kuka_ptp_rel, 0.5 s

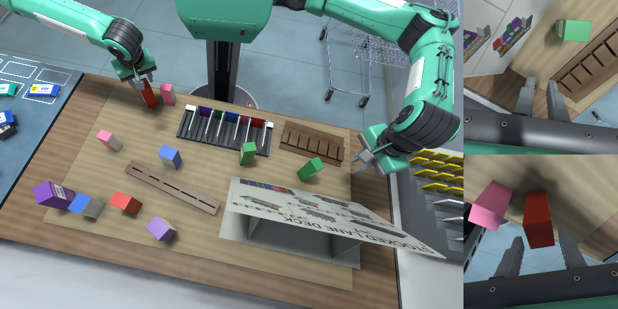R joints 109 58 -106 133 -73 95 40, 371 -262 130, -22 -14 -97, 54 -84 -1, 49. L joints 101 53 -92 82 95 -98 137, 655 395 197, 0 0 -100, -95 -30 0, 18. Torso joints 594. Base. Camera 876 19 728, -39 5 -92, -3 100 7

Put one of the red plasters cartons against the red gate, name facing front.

R: PTP_REL {A1 -2.50, A2 -0.37, A3 -1.23, A4 0.03, A5 -2.91, A6 -1.59, A7 0.37}
R: GRIP(39.7)
